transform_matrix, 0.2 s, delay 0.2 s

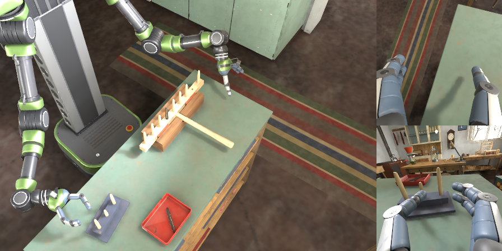R 662 -486 82, 97 22 -7, 22 -97 0, 49, tips 0 -34 145, 12 33 146, -12 33 146. L 684 442 71, 48 23 -85, 32 -94 -8, 126, tips 0 75 145, 12 -74 147, -12 -74 147. Base. Camera 1264 -584 1406, -36 42 -83, 75 66 1
right matrix: 0.068 0.223 0.972 0.662 0.019 -0.975 0.222 -0.486 0.998 0.003 -0.070 0.082; gripper: 0.049; thumb: 0.000 -0.034 0.145; index: 0.012 0.033 0.146; middle: -0.012 0.033 0.146
left matrix: 0.817 0.323 0.478 0.684 0.237 -0.943 0.233 0.442 0.526 -0.077 -0.847 0.071; gripper: 0.126; thumb: 0.000 0.075 0.145; index: 0.012 -0.074 0.147; middle: -0.012 -0.074 0.147
base: 0.000 0.000 0.000

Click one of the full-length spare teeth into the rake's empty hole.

right matrix: 0.068 0.223 0.972 0.673 0.019 -0.975 0.222 -0.483 0.998 0.003 -0.070 0.079; gripper: 0.041; thumb: 0.000 -0.029 0.145; index: 0.012 0.029 0.146; middle: -0.012 0.028 0.146
left matrix: 0.817 0.323 0.478 0.684 0.237 -0.943 0.232 0.442 0.526 -0.076 -0.847 0.071
